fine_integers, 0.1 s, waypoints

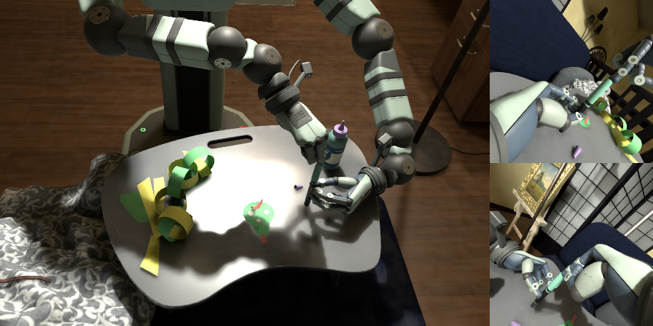R 538 247 354, 17 34 -93, 87 39 30, 0, tips 18 37 67, 15 39 104, 6 36 63, -9 34 56. L 544 258 268, -20 -98 -2, -98 20 4, 7, tips 13 -28 105, 20 -47 106, 5 -48 105, -9 -37 47. Camera 1044 38 932, -65 9 -75, 6 100 7
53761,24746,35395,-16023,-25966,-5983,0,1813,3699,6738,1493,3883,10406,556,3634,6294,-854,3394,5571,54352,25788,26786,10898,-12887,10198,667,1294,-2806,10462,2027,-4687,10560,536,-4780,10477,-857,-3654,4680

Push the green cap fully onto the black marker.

53758,24283,37683,-16036,-26040,-5647,0,1897,3820,6819,1470,4040,10425,559,3633,6284,-843,3328,5599,54507,25781,26514,10916,-12900,10163,0,1166,-4000,10067,1858,-3937,10275,474,-4327,10288,-854,-3566,4675
